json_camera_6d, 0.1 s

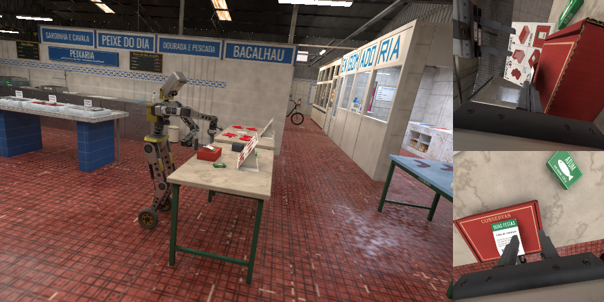R -135 -82 2293, -11 96 26, -20 24 -95, 40. L -207 -48 2389, 97 16 -16, -11 96 27, 0. Base. Camera 711, 10 -96 -26
{"right": {"position": [-0.135, -0.082, 2.293], "rotation": [0.975, 0.152, -0.164, -0.197, 0.240, -0.951], "gripper": 0.040}, "left": {"position": [-0.207, -0.048, 2.389], "rotation": [-0.200, 0.240, -0.950, -0.113, 0.957, 0.265], "gripper": 0.000}, "base": [0.000, 0.000, 0.000]}

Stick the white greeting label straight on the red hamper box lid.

{"right": {"position": [-0.121, -0.067, 2.337], "rotation": [0.975, 0.149, -0.165, -0.197, 0.240, -0.951], "gripper": 0.040}, "left": {"position": [-0.207, -0.042, 2.391], "rotation": [-0.199, 0.236, -0.951, -0.203, 0.940, 0.275], "gripper": 0.000}, "base": [0.000, 0.000, 0.000]}
